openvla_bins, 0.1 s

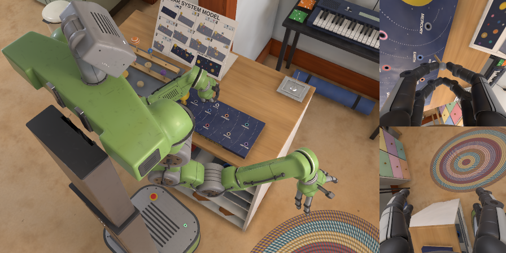R 436 230 1229, 45 49 75, -67 73 -8, 126, tips 18 -74 147, 18 74 147, -18 74 147, -18 -74 147. L 104 -143 1602, 32 17 93, 27 -96 9, 10, tips 18 13 145, 18 -14 145, -18 -5 146, -18 6 146. Base. Camera 2260, -3 -52 -85

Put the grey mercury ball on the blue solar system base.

128 128 128 128 128 128 255 128 128 128 128 128 128 128 128 128 128 128 128 124 126 129 128 121 117 0 128 128 128 128 128 128 128 128 128 128 128 128 128 128 128
